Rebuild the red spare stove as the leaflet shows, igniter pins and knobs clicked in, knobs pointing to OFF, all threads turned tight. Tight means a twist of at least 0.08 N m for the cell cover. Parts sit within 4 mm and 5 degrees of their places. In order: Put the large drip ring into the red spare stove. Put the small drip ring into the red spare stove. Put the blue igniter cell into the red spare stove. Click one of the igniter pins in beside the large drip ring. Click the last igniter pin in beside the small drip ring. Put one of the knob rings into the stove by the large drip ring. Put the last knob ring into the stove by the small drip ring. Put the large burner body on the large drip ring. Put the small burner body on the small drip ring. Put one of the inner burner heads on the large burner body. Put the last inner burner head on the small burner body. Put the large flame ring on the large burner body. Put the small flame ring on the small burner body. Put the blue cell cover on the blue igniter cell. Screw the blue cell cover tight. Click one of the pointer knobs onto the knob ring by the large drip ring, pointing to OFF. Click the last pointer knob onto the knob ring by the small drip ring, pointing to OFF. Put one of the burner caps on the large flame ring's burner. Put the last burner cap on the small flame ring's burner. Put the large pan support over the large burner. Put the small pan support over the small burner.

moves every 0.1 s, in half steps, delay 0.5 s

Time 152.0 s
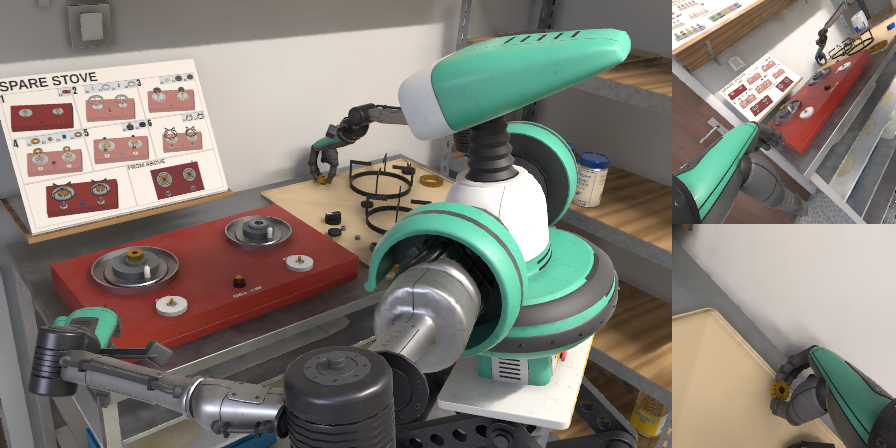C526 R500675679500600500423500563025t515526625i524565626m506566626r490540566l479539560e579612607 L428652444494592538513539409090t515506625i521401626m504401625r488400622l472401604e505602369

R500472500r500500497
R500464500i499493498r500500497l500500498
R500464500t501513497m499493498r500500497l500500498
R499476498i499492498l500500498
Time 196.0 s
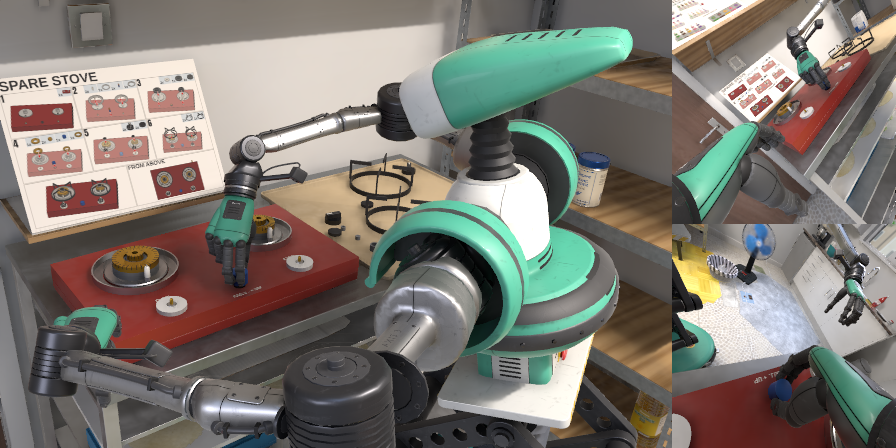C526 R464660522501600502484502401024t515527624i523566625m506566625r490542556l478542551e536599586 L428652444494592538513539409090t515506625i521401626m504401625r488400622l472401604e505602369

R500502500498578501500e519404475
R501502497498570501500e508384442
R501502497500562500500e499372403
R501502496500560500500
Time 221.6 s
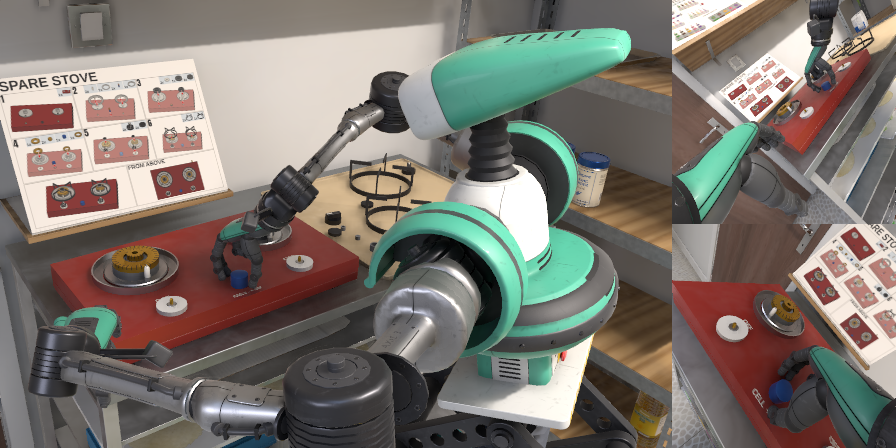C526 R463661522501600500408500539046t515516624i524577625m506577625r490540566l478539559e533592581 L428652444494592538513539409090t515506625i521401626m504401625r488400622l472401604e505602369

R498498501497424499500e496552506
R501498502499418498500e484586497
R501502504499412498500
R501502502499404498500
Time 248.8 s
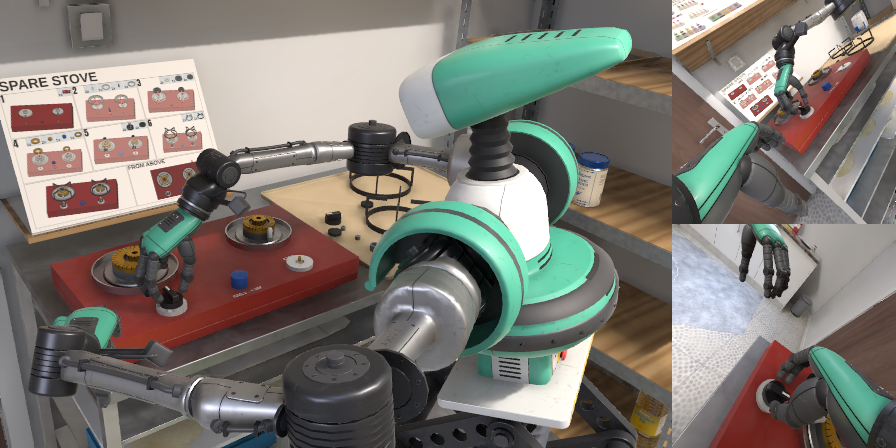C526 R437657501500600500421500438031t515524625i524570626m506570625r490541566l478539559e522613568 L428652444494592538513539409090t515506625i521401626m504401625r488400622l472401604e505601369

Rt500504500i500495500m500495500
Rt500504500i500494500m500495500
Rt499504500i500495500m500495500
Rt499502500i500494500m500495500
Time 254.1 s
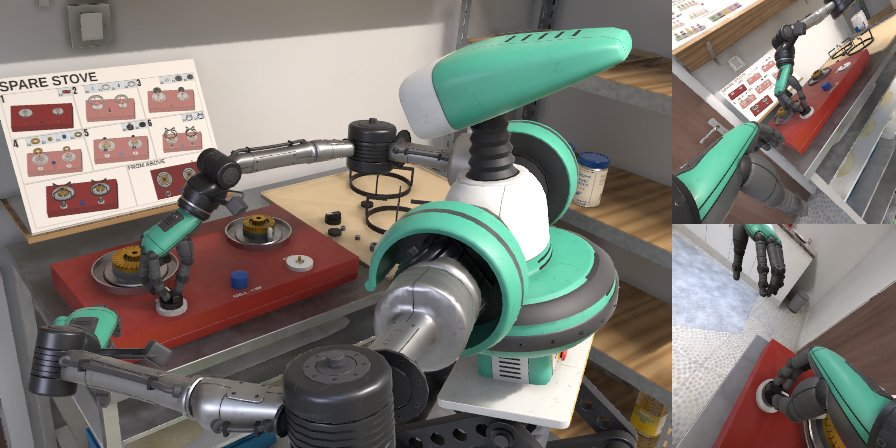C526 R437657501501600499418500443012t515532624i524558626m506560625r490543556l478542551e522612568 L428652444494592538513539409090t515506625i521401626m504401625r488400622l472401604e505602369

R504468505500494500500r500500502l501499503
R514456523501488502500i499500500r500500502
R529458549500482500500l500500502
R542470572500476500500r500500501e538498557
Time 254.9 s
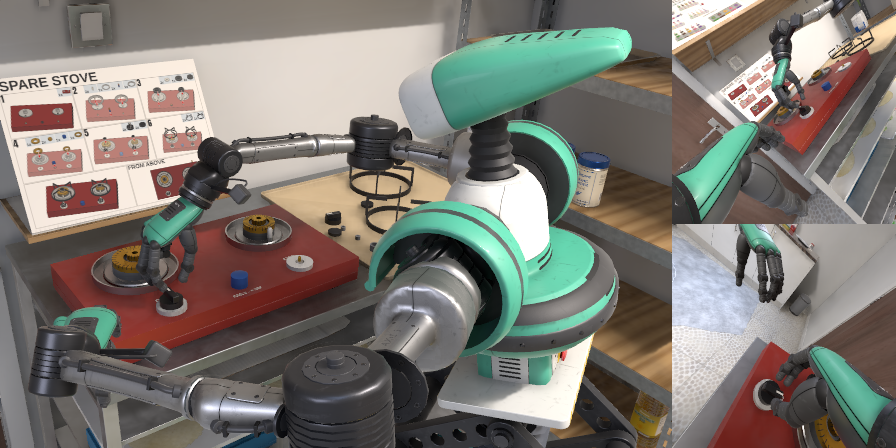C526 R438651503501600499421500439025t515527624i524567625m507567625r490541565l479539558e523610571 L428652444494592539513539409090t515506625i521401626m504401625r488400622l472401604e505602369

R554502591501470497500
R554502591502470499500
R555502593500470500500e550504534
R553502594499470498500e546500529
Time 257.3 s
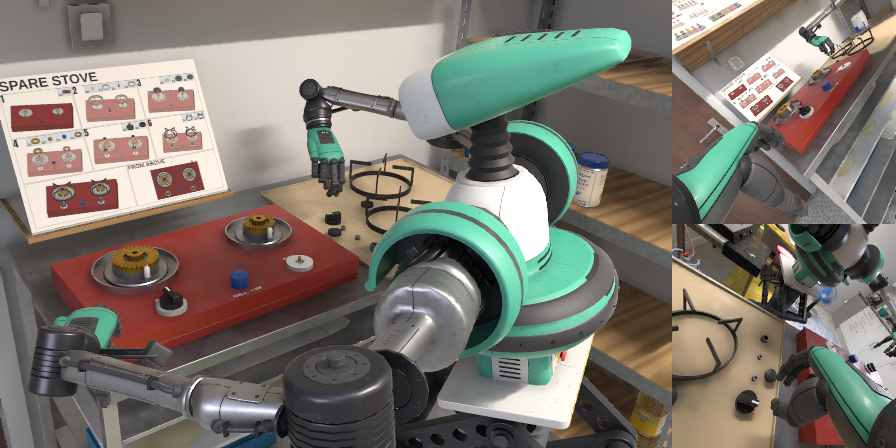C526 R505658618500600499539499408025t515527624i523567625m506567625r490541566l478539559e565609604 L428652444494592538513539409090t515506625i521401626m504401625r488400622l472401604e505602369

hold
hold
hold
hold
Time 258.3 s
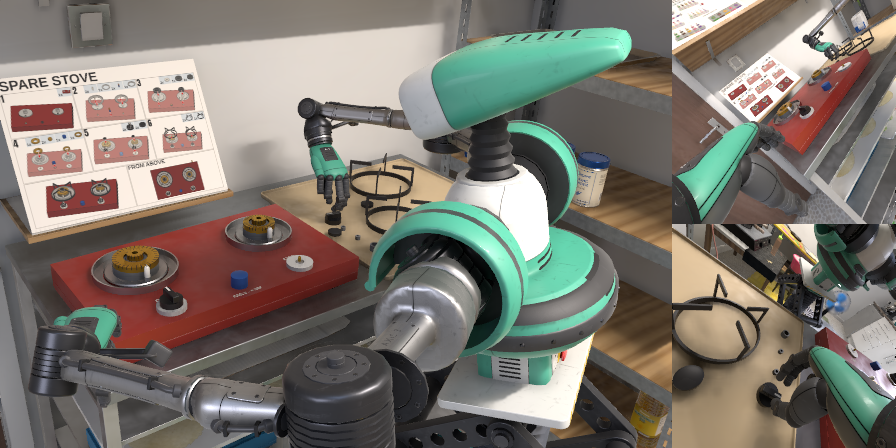C526 R507668622500600500547500412025t515527624i523567625m507567625r490541566l478539559e563612603 L428652444494592538513539409090t515506625i521401626m504401625r488400622l472401604e505602369

R505528502
R500522500
R499512498
hold
hold
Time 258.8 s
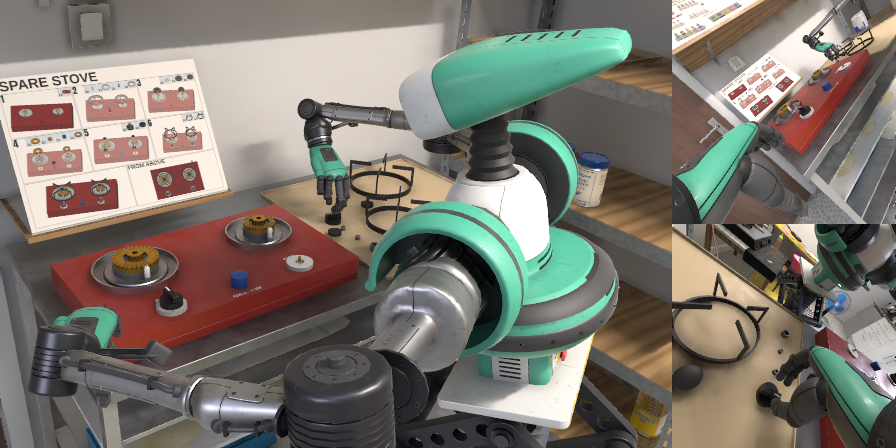C526 R507669621500600500547500412025t515527624i523567625m506567625r490541566l478539559e563612603 L428652444494592538513539409090t515506625i521401626m504401625r488400622l472401604e505602369

Rt500502500i500499500m500498500
Rt500504500i500496500m500496500
Rt500504500m500496500
Rt500504500i500496500m500495500
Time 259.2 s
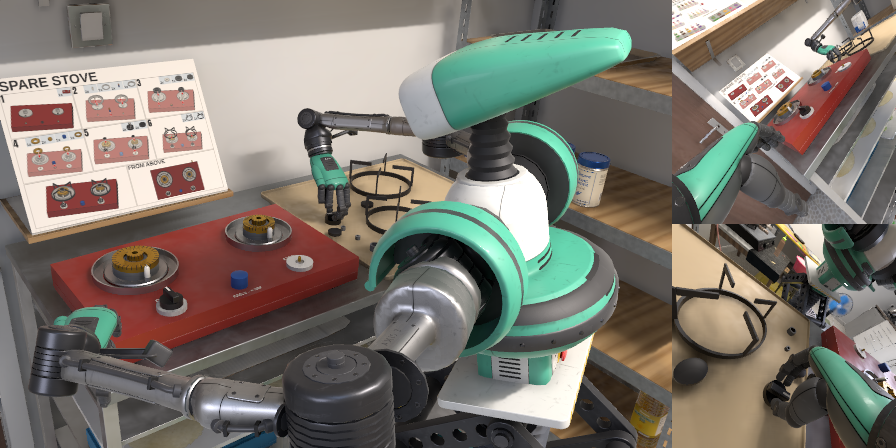C526 R507674622500600499549499413025t515527624i523567625m506567625r490541566l478539559e563614603 L428652444494592538513539409090t515506625i521401626m504401625r488400622l472401604e505602369

Rt500503500i500496500m500495500
Rt500503500i500496500m500495500
Rt500504500i500496500m500495500
Rt500504500i500496500m500495500
Rt500499500i500496500m500501500
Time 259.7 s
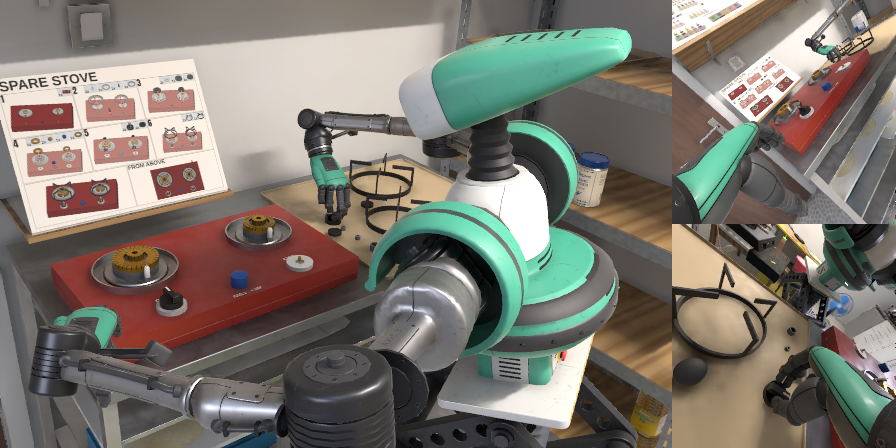C526 R507674621500600499549499413018t515530624i523563625m506563625r490541566l478539559e563614603 L428652444494592538513539409090t515506625i521401626m504401625r488400622l472401604e505602369

Rt500505498i500499499m499497498
Rt501514495i499496498m499493496r500500498l501501499
Rt502523492i498493497m499489495r500500497l501500497
R500498500t502522492i498490496l501500497
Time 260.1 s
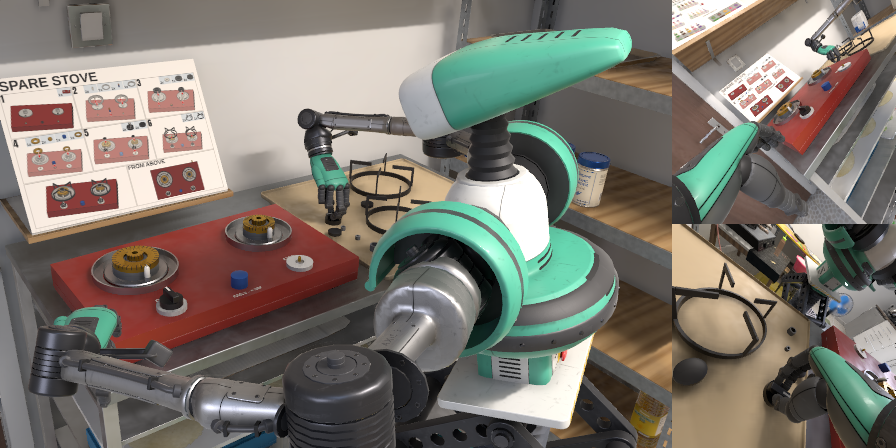C526 R507674621500600499549499413010t515533624i523559625m507558625r490541566l478539559e563614603 L428652444494592538513539409090t515506625i521401626m504401625r488400622l472401604e505602369

R500486500r500500497l500500498
R500472500m500489495r500500497l500500498
R502464499l500501498
R502466499m499489495r500500497l501501498
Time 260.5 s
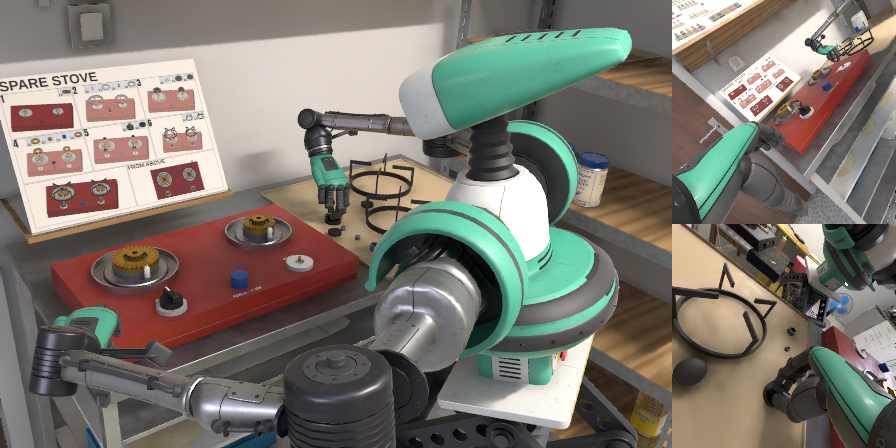C526 R508674621500600499549499413008t515534624i524558625m506557625r490541565l479539559e563614603 L428652444494592538513539409090t515506625i521401626m504401625r488400622l472401604e505602369

R500480500
R500492500r500501497l500501498
hold
hold
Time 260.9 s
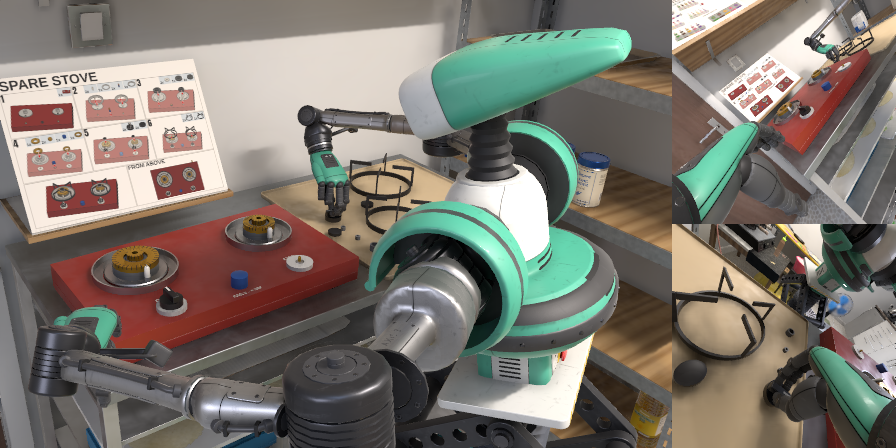C526 R507671622500600499549500413007t515535624i523558625m506557625r490540561l479539555e563613603 L428652444494592538513539409090t515506625i521401626m504401625r488400622l472401604e505602369

R499480490500510500500r499501499l500501499
R496460476500520500500
R491456455500528500500
R487460437500534500500r500501499e539486510
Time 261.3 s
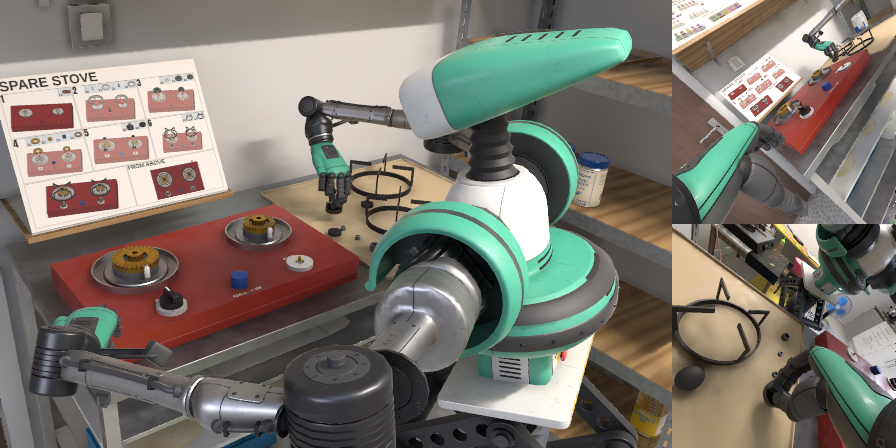C526 R507666621500600499549500413007t515535624i523557625m506556625r490541558l479541553e564612603 L428652444494592538513539409090t515506625i521401626m504401625r488400622l472401604e505602369

R484468427498538501500e541486509
R482474424498538501500
R484480421498538501500
R483480419498538501500
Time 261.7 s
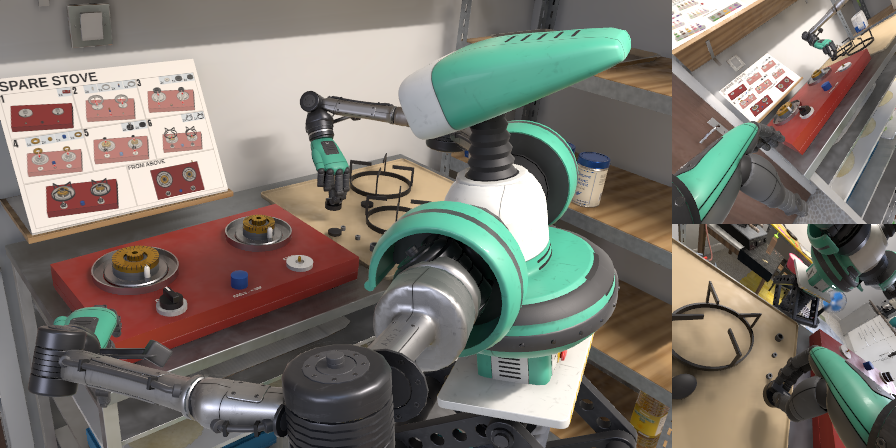C526 R507662619500600500543500410007t515535624i523557625m506556625r490542557l478542551e566611604 L428652444494592538513539409090t515506625i521401626m504401625r488400622l472401604e505602369

R483482419498536501500
R481482420498536501500
R481482420498538501500
R481482420499538503500e522490501
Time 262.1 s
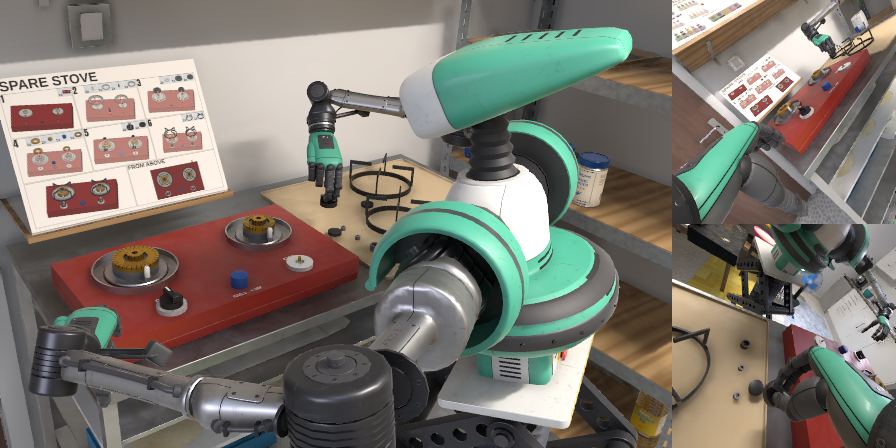C526 R503655604500600501517501401007t515535624i523557625m506556625r490543556l478542551e574609606 L428652444494592539513539409090t515506625i521401626m504401625r488400622l472401604e505602369

R483484419499538503500e517488501
R483484419498536501500e506492500
R482484417498536501500e500492500
R482484417499538503500
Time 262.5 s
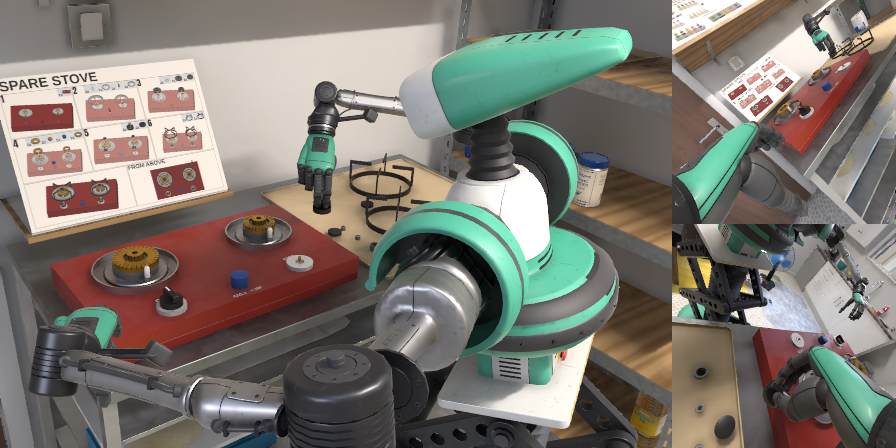C526 R500651587500600501489501401007t515535624i523557625m506556625r490543556l478542551e580608607 L428652444494592538513539409090t515506625i521401626m504401625r488400622l472401604e505602369

R482488417499538503500t500521492
R483494419498536501500
R486510427498534501500
R488524439501530502500
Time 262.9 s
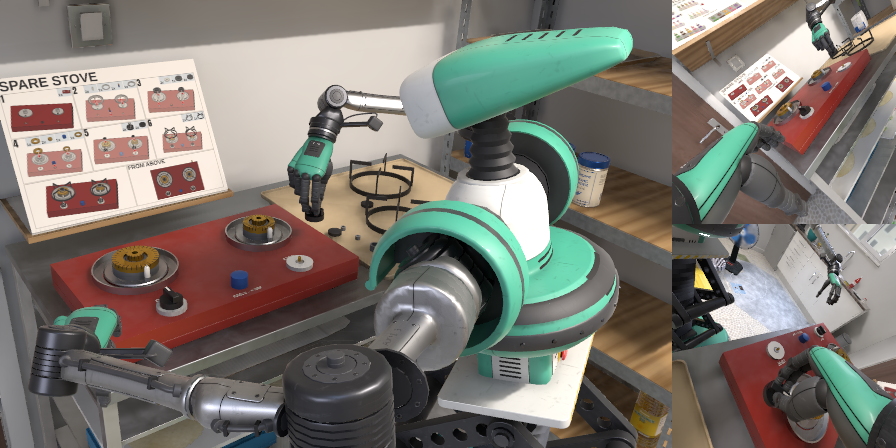C526 R496647569500600501462501407007t515535624i523557625m506556625r490543556l478542551e583606607 L428652444494592538513539409090t515506625i521401626m504401625r488400622l472401604e505601369

R492532463501518502500
R497532486e496500499
R501520497498502501500
hold
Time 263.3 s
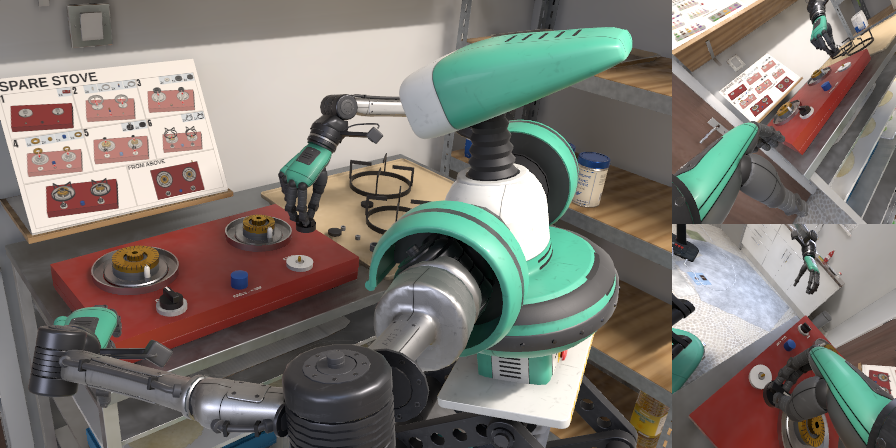C526 R492645551500600501438501422007t515535624i523557625m506557625r490543556l478542551e580604607 L428652444494592538513539409090t515506625i521401626m504401625r488400622l472401604e505601369

R500500500500500500500
R500500500
hold
R501504502500502500500
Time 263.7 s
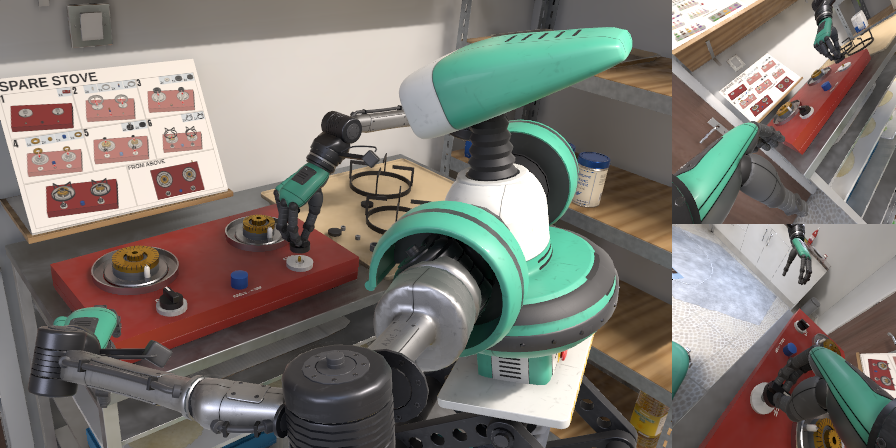C526 R490651542500600502427501431007t515535624i523557625m506557625r490543556l478542551e576604606 L428652444494592538513539409090t515506625i521401626m504401625r488400622l472401604e505601369

R501508504500504500500
R501510502
R500512500500502500500
R500512500
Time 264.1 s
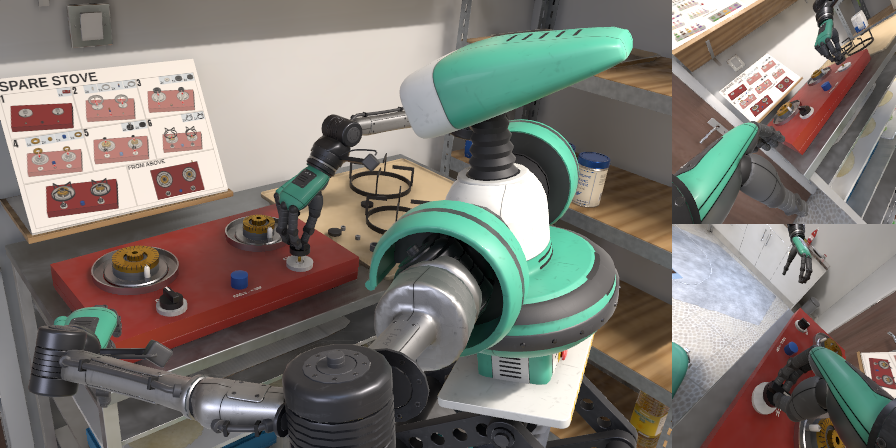C526 R490652542499600501427500432007t515535624i523557625m506557625r490543556l478542551e577604606 L428652444494592538513539409090t515506625i521401626m504401625r488400622l472401604e505601369

R500510500
hold
hold
R500500500
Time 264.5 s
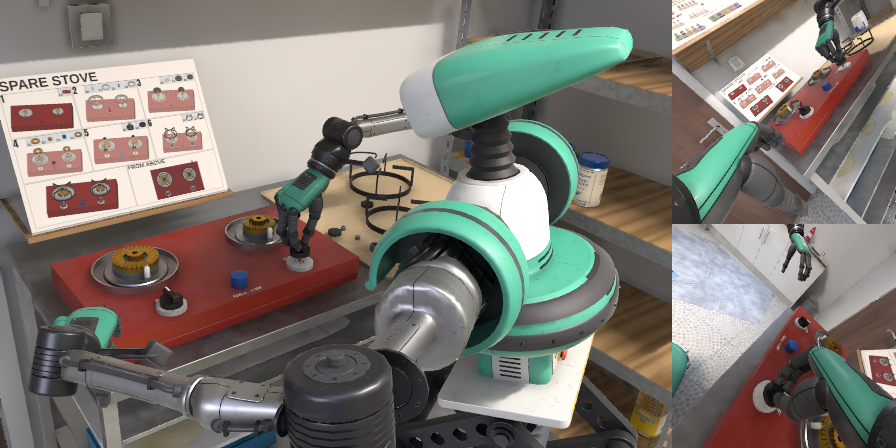C526 R490654543499600501426500433007t515535624i523557625m506557625r490543556l478542551e577605606 L428652444494592538513539409090t515506625i521401626m504401625r488400622l472401604e505601369

hold
hold
R502500499498500501500
R502502499
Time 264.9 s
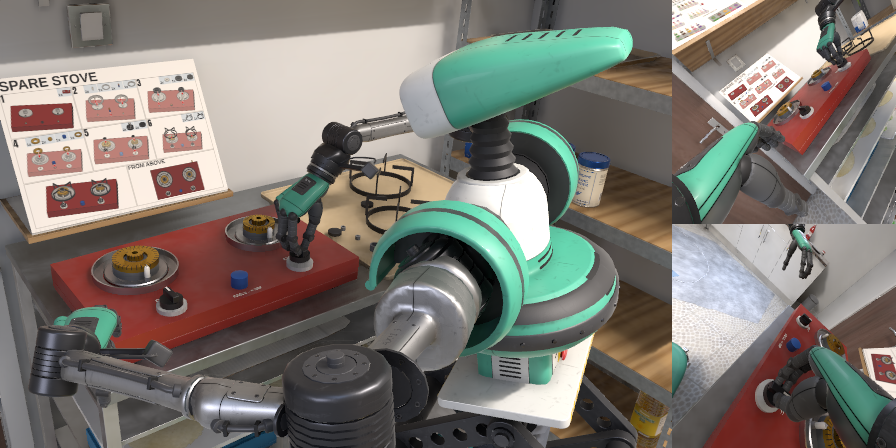C526 R490656543500600501425500433007t515535624i523557625m506557625r490543556l478542551e577606606 L428652444494592538513539409090t515506625i521401626m504401625r488400622l472401604e505601369

R501506502
R500508500
R500508500
R500508500
R500512500
R500514500500500500500
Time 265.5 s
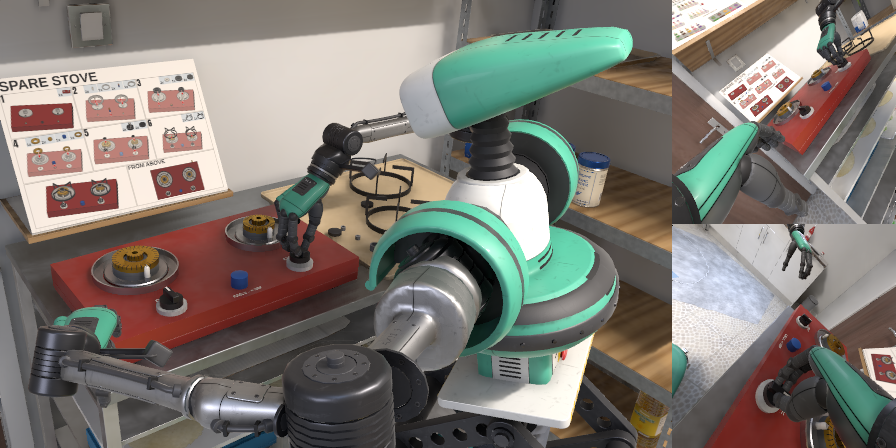C526 R490656543499600500425500433007t515535624i523557625m506557625r490543556l478542551e577606606 L428652444494592538513539409090t515506625i521401626m504401625r488400622l472401604e505601369

R500518500
R501522502
R501524502t503521492
R500528500
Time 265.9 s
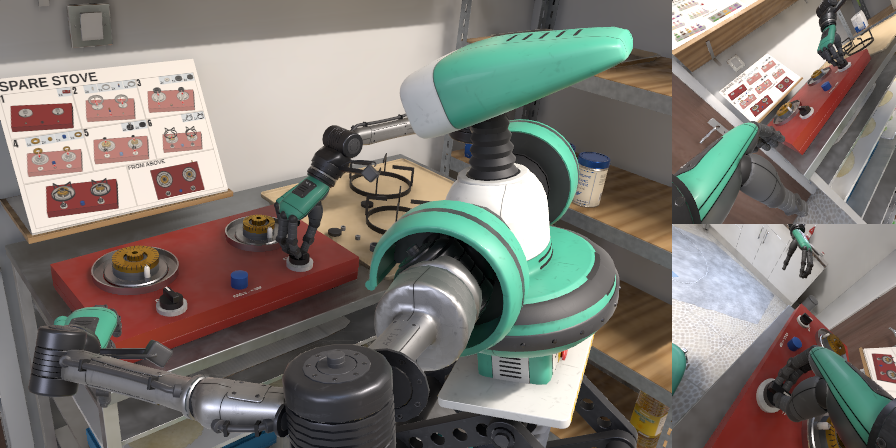C526 R490657543499600500425499433007t515535624i523557625m506556625r490543556l478542551e577606606 L428652444494592539513539409090t515506625i521401626m504401625r488400622l472401604e505601369

hold
hold
hold
R501520502
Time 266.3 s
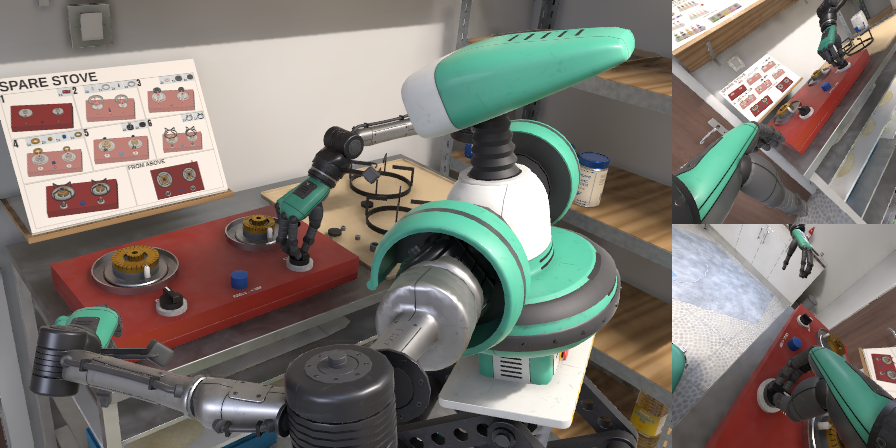C526 R490658543498600500425499434006t515535624i523557625m506556625r490543556l478542551e577607606 L428652444494592539513539409090t515506625i521401626m504401625r488400622l472401604e505601369

R501512502
R500504500
R500496500
hold
R500496500
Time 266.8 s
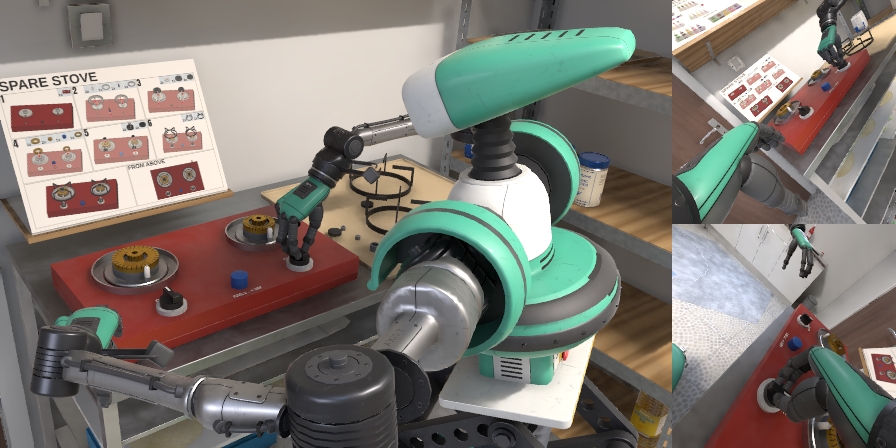C526 R490658543498600501425499433006t515535624i523557625m506556625r490543556l478542551e577607606 L428652444494592539513539409090t515506625i521401626m504401625r488400622l472401604e505601369

hold
hold
R500498500
R500500500t501516494i499493497m500492496
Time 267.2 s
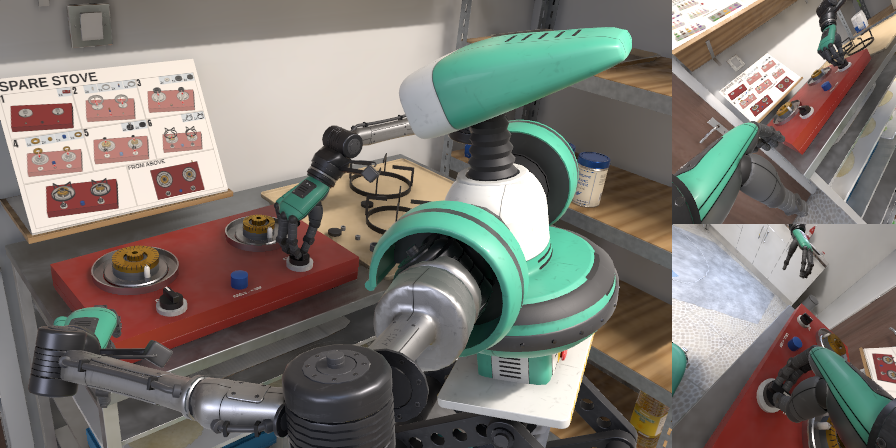C526 R490657543499600501425500433007t515535624i523557625m506556625r490543556l478542551e577607606 L428652444494592538513539409090t515506625i521401626m504401625r488400622l472401604e505602369

Rt500506499i500498500m500497499
Rt500499500i500501500m500501500
Rt500499500i500501500
Rt500499500i500502500m500502500
Rt500498500i500502500m500502500
Rt500495500i500506500m500507500r500499501l500499501
Rt500494500m500507500r500499504l500500503
Rt500496500i500504500l501498505
Ri500502500r500499507l500499503
R501496502t500499500i500503500m500502500l501498504
R504478505t500493500i500508500m500507500r500499504
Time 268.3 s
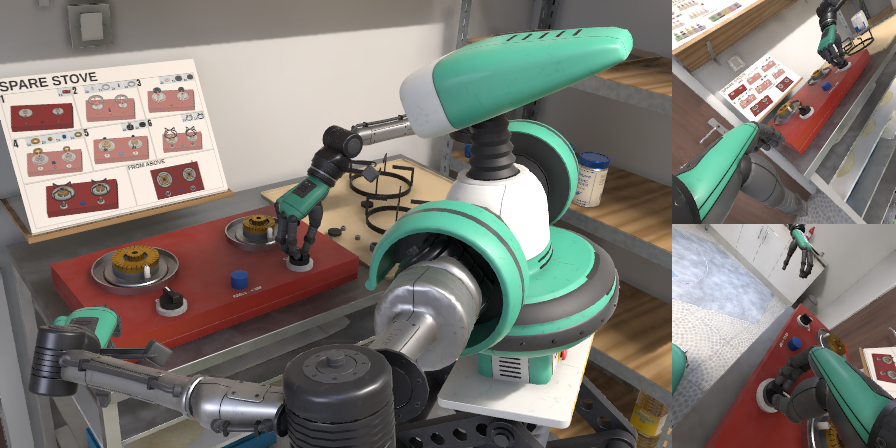C526 R490657543499600500425499433012t515532624i524560625m506559626r490543556l478542551e577607606 L428652444494592538513539409090t515506625i521401626m504401625r488400622l472401604e505601369

R506462513500502500500t500491500i500509500m500509500r500500502l501499503
R515462539500504500500l500500502
R525470568500504500500r500500501
R534484588500506500500
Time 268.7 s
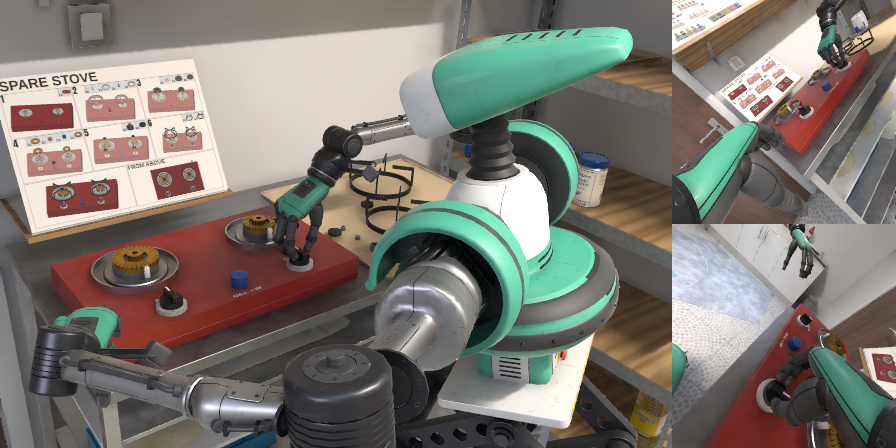C526 R490657543499600500425499433023t515527624i524565625m506566626r490541561l478540556e577607606 L428652444494592538513539409090t515506625i521401626m504401625r488400622l472401604e505601369

R537496597499506498500
R538504599499506498500
R538508599500506500500
R536508600502506499500
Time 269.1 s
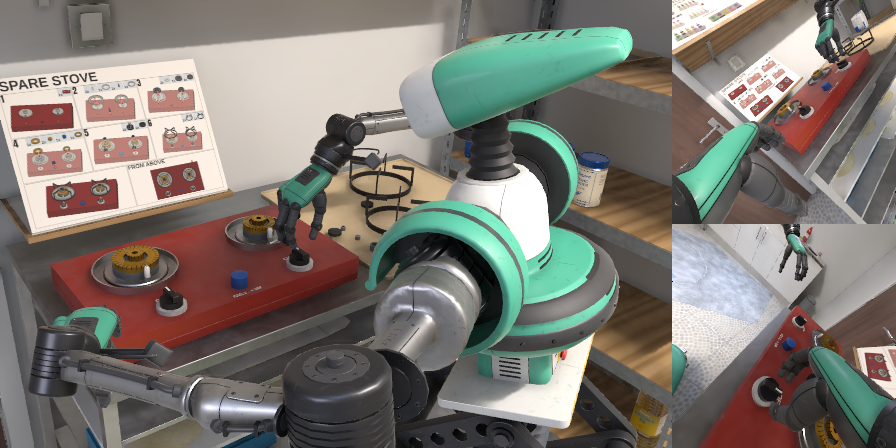C526 R492651547499600501424499435040t515519624i524574625m506574626r490541566l479539559e582606607 L428652444494592539513539409090t515506625i521401626m504401625r488400622l472401604e505601369

R538508599501506497500
R538510599499506498500
R538510599500506500500
R538508599502506499500
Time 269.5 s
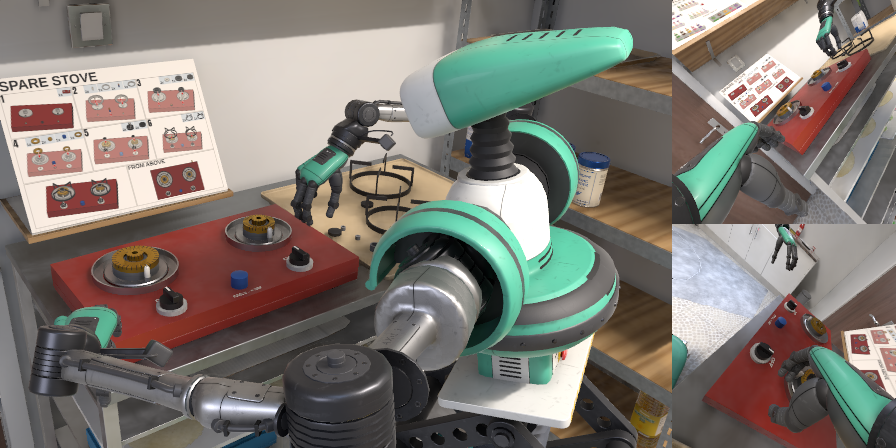C526 R500650567499600500422499438042t515518624i524575625m506575626r490540566l479539560e598607606 L428652444494592539513539409090t515506625i521401626m504401625r488400622l472401604e505601369

R537508597501506497500
R535510598499506498500
R535510598500506500500
R537512597502506499500
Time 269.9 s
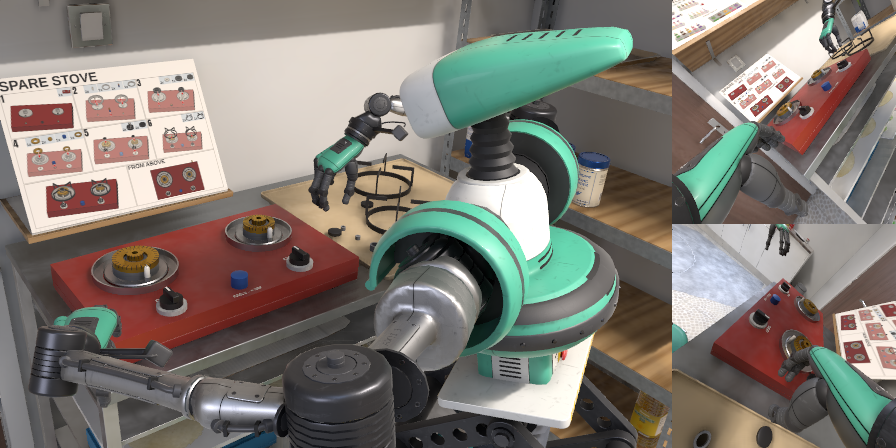C526 R508652589499600500419499442042t515518624i524575625m506575626r490540566l479539560e609608603 L428652444494592539513539409090t515506625i521401626m504401625r488400622l472401604e505601369

R537518595502506499500
R533526592502506499500
R531536585500506500500
R524546566
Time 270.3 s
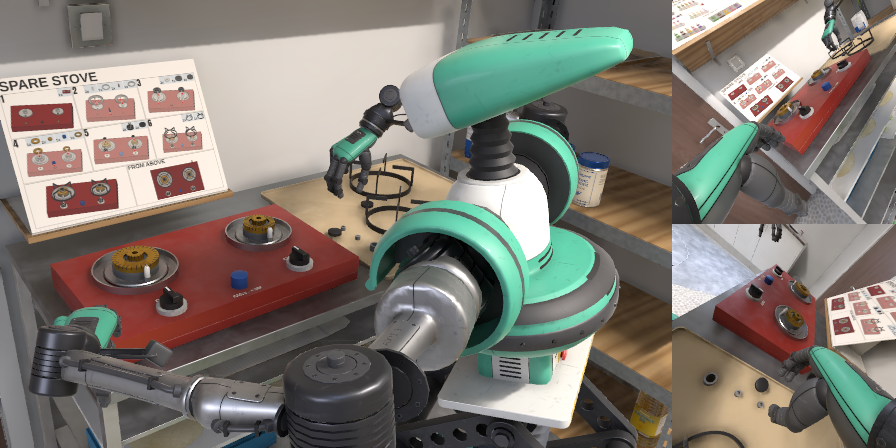C526 R516654611499600500416499445042t515518624i524575625m506575626r490540566l479539560e614608602 L428652444494592539513539409090t515506625i521401626m504401625r488400622l472401604e505601369

R517552545501504497500
R510546524
R503534508502502499500
R501518502
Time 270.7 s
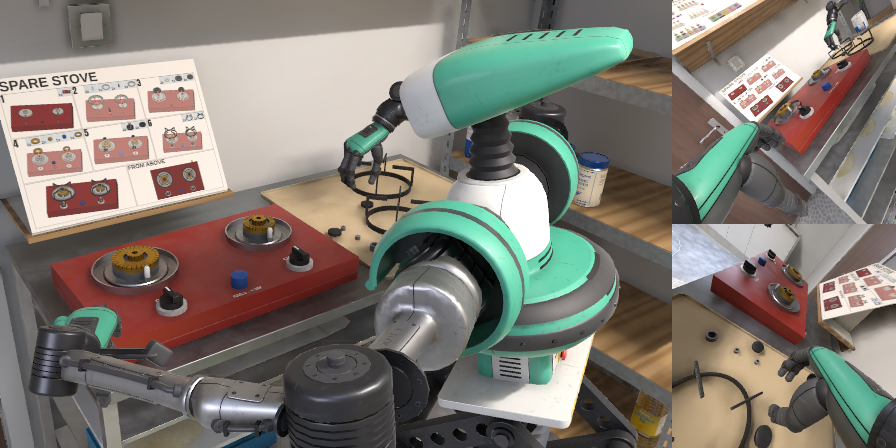C526 R524658632499600500414499449042t515518624i524575625m506575626r490540566l479539560e613608602 L428652444494592539513539409090t515506625i521401626m504401625r488400622l472401604e505601369

hold
hold
R502514499
R504526501
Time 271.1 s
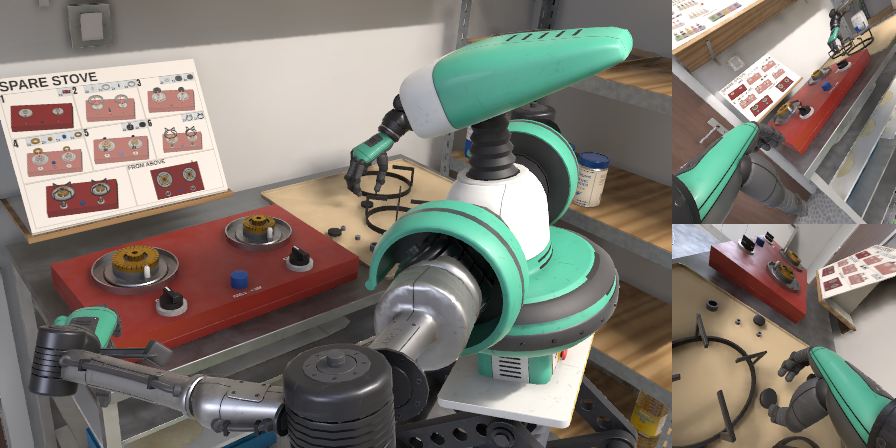C526 R528668642500600499413500451042t515518624i524575625m506575626r490540566l479539560e609610603 L428652444494592538513539409090t515506625i521401626m504401625r488400622l472401604e505601369

R504530501
R502524499
R500512500
hold
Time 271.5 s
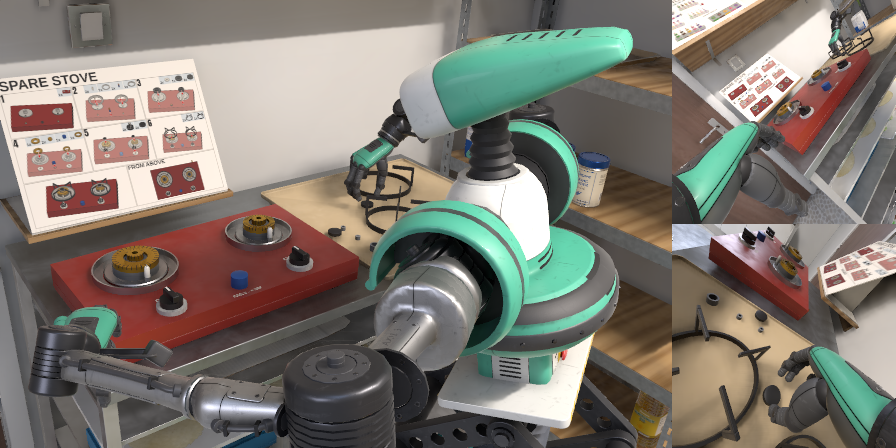C526 R528670643500600500412500452042t515518624i524575625m506575626r490540566l479539560e609610603 L428652444494592538513539409090t515506625i521401626m504401625r488400622l472401604e505601369

hold
Rt500504500i500498500m500497499
R500500500t500506500i500496500m500494499
Rm500495500
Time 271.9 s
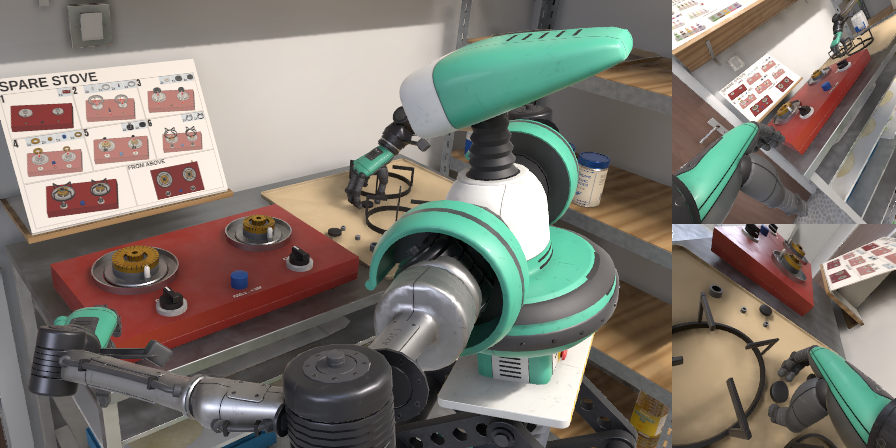C526 R528676643500600500412500452042t515518624i524575625m506575626r490540566l479539560e608611604 L428652444494592538513539409090t515506625i521401626m504401625r488400622l472401604e505601369

Rt500504500i500496500m500496500
Rt500504500i500496500m500496500
Rm500495500
Rt500499500i500496500m500499500
Ri500496500m500501500
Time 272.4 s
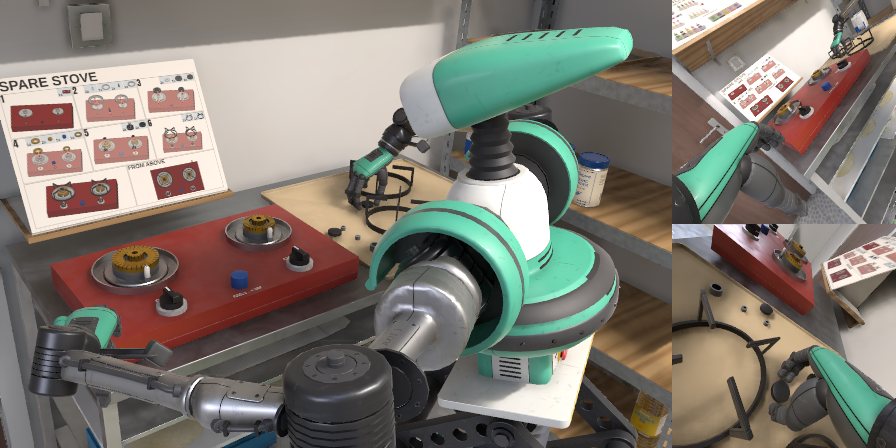C526 R528677643500600500412500452036t515521624i524573625m506572625r490540566l479539560e608611604 L428652444494592538513539409090t515506625i521401626m504401625r488400622l472401604e505601369

Ri500496500
Rt500505499i500501500m500498499
Rt501510498i499498499m500495499r500500498l500500498
Rr500500497l501500497
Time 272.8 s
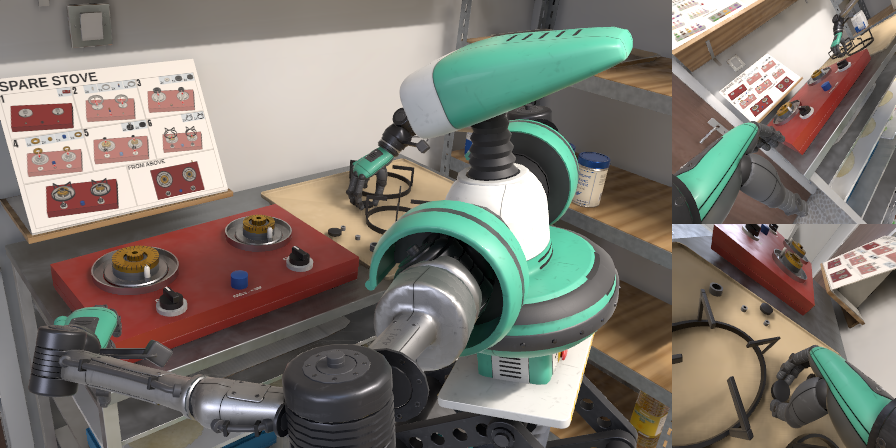C526 R528677643500600500412500452028t515525625i524568625m506568625r490540566l479539560e608611604 L428652444494592538513539409090t515506625i521401626m504401625r488400622l472401604e505601369

R500498500i499496499r500500497
R500486500t501509498i500495499m500495498r500500497l501501497
R500472500t501511498m500494498r500500497
R500464500i500495499r500500497l500500498
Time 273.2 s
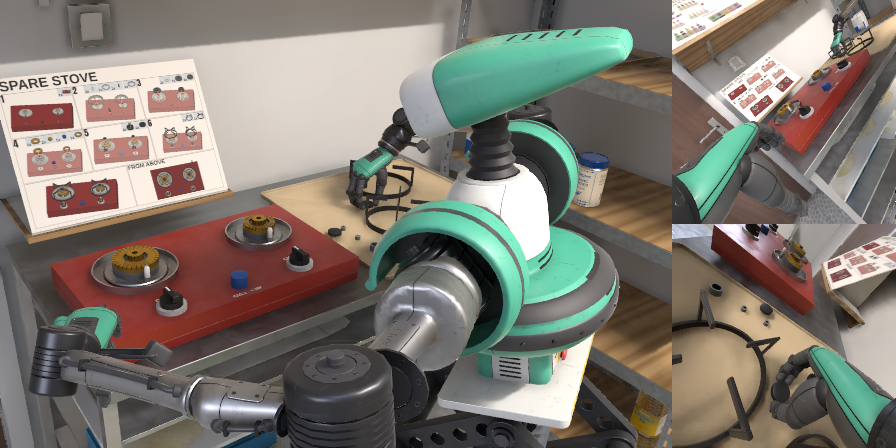C526 R528677643500600500412500452028t515524624i524566625m506568625r490540566l479539560e608611604 L428652444494592538513539409090t515506625i521401626m504401625r488400622l472401604e505601369

R501466497t501512497i499494498m500494498r500500497l500500498
R501478497m500493498l500500498
Rt501513497r500501497l500501498
Ri499494499l500501498
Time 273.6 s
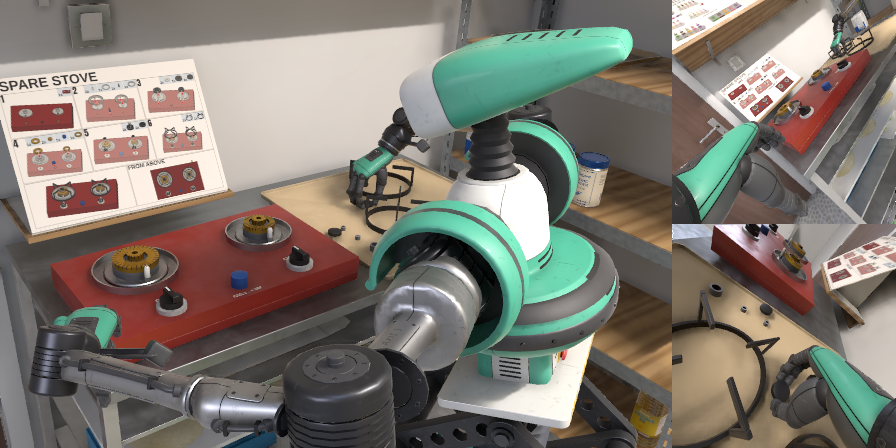C526 R528676643500600500412500452026t515526624i523566625m506567625r490540563l479539556e608611604 L428652444494592538513539409090t515506625i521401626m504401625r488400622l472401604e505601369

hold
R497496499t501514497r499501499l500501499
R491480492500502500500i499493498m500492497
R483462480500504500500t501514496r500501499
